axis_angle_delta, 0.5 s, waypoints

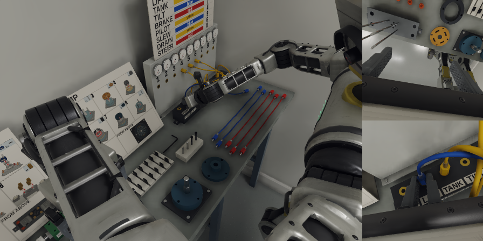R 613 -211 70, 73 -24 -64, -30 -95 0, 15. L 387 406 317, 0 0 -100, 0 -100 0, 110. Base. Camera 117 502 735, 45 -60 -67, -82 -57 -4

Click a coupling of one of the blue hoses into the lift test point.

right position: -0.8 0.2 0.7; rotation: -0.07 -1.00 -0.04 0.1; gripper: 3.0
left position: 0.0 0.0 0.0
base: 0.0 0.0 0.0
